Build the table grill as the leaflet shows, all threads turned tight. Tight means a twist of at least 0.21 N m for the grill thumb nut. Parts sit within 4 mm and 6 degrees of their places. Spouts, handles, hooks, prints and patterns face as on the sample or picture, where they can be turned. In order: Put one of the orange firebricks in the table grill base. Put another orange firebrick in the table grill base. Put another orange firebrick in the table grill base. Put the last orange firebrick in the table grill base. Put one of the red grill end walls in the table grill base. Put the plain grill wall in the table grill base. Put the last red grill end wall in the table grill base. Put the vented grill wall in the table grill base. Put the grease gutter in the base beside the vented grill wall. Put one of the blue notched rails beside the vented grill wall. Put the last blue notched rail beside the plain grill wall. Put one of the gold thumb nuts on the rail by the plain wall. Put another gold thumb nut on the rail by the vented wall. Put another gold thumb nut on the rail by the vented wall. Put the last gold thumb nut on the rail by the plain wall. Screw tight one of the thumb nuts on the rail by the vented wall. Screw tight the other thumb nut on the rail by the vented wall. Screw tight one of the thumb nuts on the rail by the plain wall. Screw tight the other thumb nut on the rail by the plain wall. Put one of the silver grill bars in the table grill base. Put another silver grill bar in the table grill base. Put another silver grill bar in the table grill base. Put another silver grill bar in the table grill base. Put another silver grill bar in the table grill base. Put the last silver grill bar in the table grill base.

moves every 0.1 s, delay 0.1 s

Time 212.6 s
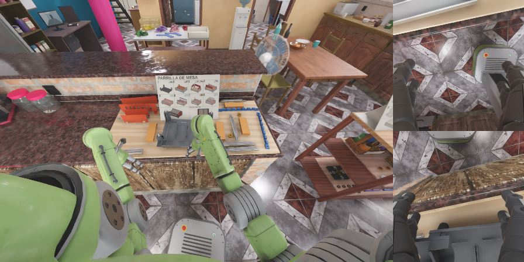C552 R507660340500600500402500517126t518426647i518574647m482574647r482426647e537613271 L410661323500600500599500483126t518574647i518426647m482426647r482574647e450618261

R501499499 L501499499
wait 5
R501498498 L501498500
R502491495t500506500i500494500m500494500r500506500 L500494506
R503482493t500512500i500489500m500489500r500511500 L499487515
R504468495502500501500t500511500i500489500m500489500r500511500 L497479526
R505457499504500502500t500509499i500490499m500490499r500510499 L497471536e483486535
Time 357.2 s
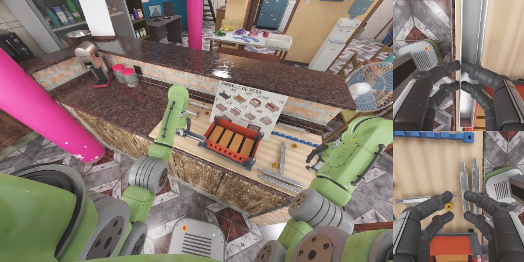C552 R631637314500600500451500413016t518484647i518516647m482516647r482484647e579599263 L485640361499600500544500590000t518509645i518497645m482497645r482510645e465600290

L550495474500502499500e517500492
L551497475500502499500e518498493
L551499475500502499500e518497494
L550503475499502499500e519499496
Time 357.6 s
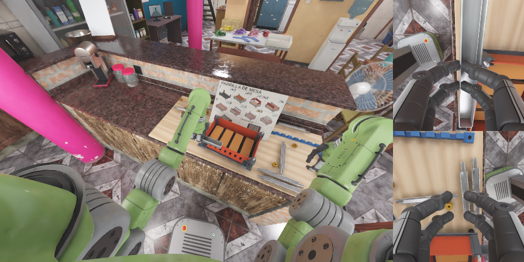C552 R631637314500600500451500413016t518484647i518516647m482516647r482484647e579598263 L506638351499600501546500589000t518509645i518497645m482497645r482510645e471599286

L548509475499502499500e520503497
L546513477
L538517480500501499500
L529518485
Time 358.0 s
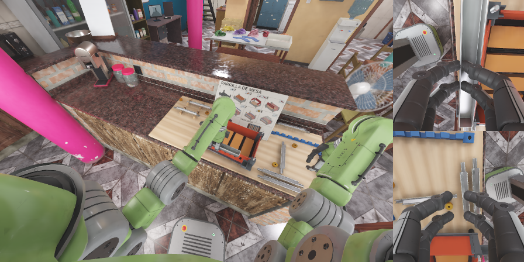C552 R631636314500600500451500413016t518484647i518516647m482516647r482484647e579598263 L527641341499600500548501588000t518509645i518497645m482497645r482510645e480599284

L516514491500501499500
L507507495
L501503498
hold
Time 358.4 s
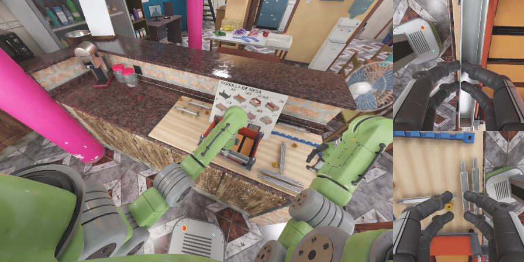C552 R631636314500600500451500413016t518484647i518516647m482516647r482484647e578598263 L536647337500600500549501587000t518509645i518497645m482497645r482510645e483602283

L498499499
hold
hold
hold
L498499499
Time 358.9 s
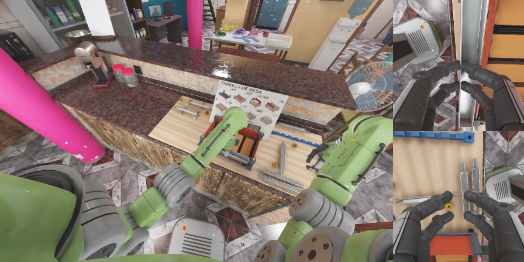C552 R631636314500600500451500413016t518484647i518516647m482516647r482484647e578598263 L536648337500600500549500587000t518509645i518497645m482497645r482510645e483603283

L497499499t500476485m500531478r500466477
hold
hold
hold
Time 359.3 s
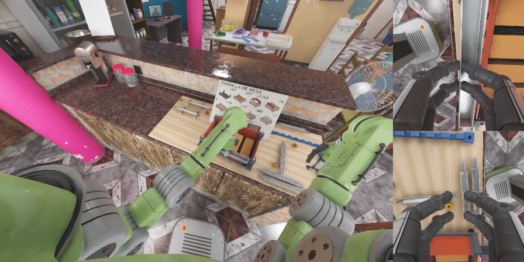C552 R631636314500600500451500413016t518484647i518516647m482516647r482484647e578598263 L535648337500600500549500587000t518509645i518497645m482497645r482510645e483603283

L499502499502501500500
L498506499504501499500
L498508499503501499500
L498507499
L499506499501500500500
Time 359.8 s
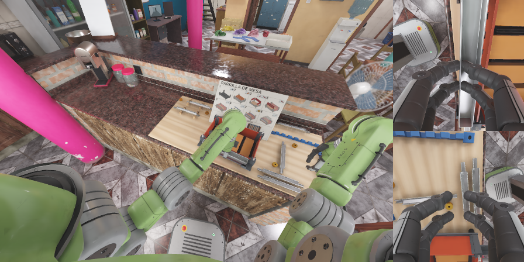C552 R631636314500600500451500413016t518484647i518516647m482516647r482484647e578598263 L535650337501600503550497586000t518509645i518497645m482497645r482510645e482606282

L499507499
L499507499
L499506499
Li500530479
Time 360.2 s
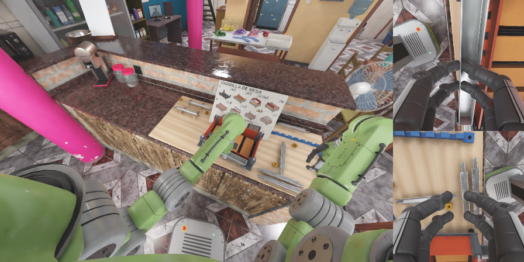C552 R631636314500600500451500413016t518484647i518516647m482516647r482484647e578598263 L535653337500600504550497586000t518509645i518497645m482497645r482510645e482607281

hold
hold
L499497499
L498491498
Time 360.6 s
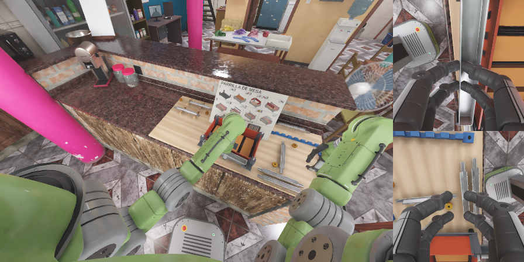C551 R631636314500600500451500413016t518484647i518516647m482516647r482484647e579598263 L536653338500600504551496586000t518509645i518497645m482497645r482509645e482608282

L499485499
L498484499500500499500
L498489498
hold
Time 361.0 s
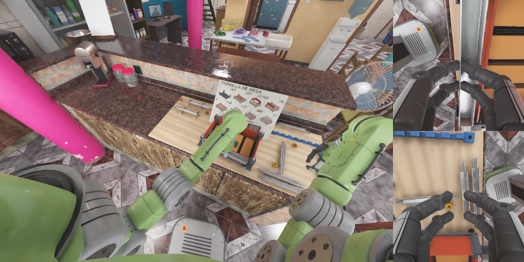C552 R631636314500600500451500413016t518484647i518516647m482516647r482484647e578598262 L535649337501600504551496586000t518509645i518496645m482497645r482510645e482605281

hold
hold
L500502500500500499500
L499506500500501499500
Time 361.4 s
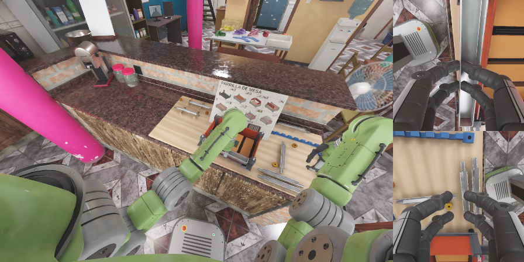C552 R631636314500600500451500413016t518484647i518516647m482516647r482484647e579598263 L535648337501600504551496586000t518509645i518496645m482497645r482510645e482605281

L499508500500501499500
L498507499
L498506499500500499500
L499506499
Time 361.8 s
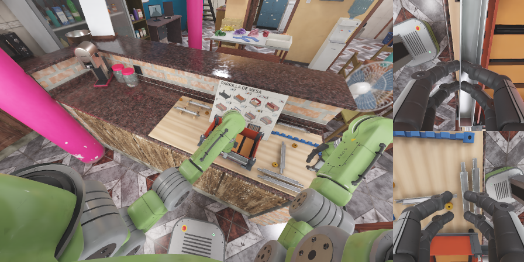C552 R631636314500600500451500413016t518484647i518516647m482516647r482484647e578598263 L535651337502600503551496586000t518509645i518496645m482497645r482510645e481607281

L499506499
L499506499
L499505499
Li500530480r500466476
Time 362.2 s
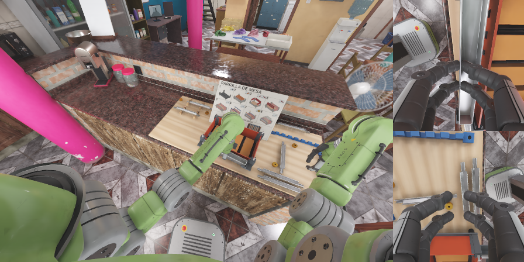C552 R631636314500600500451500413016t518484647i518516647m482516647r482484647e579598263 L536653338502600504551496586000t518509644i518496644m482497645r482509645e481608281

hold
hold
L499501499
L499500499500500500500
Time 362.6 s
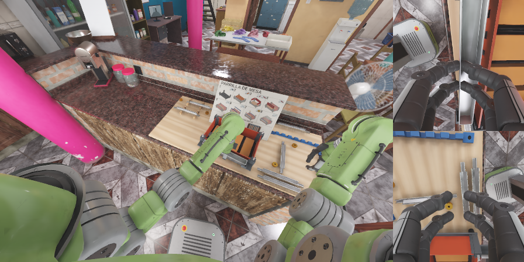C551 R631636314500600500451500413016t518484647i518516647m482516647r482484647e579598263 L536653338502600504551495586000t519508644i518496644m482497645r482509645e482608282

L500500498500500499500
L500501497499500498500
L499503498498500497500
L498502499498499497500
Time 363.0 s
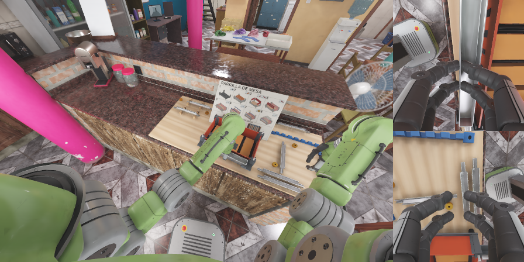C552 R631636314500600500451500413016t518484647i518516647m482516647r482484647e579598263 L536653337502600504551496586000t519509644i518496645m482497645r482509644e481608281

L498501499
L499500499499500499500
hold
L499499499500500499500
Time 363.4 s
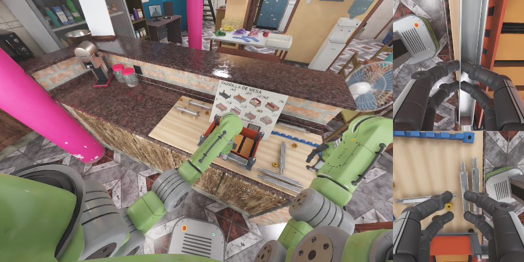C552 R631636314500600500451500413016t518484647i518516647m482516647r482484647e579598263 L536654337504600502550496586000t519508644i518496645m482497645r482509644e481608281

hold
hold
L498500499t500482491i500524486m500525484r500473484
Lt500494497i500509496m500509495r500490495
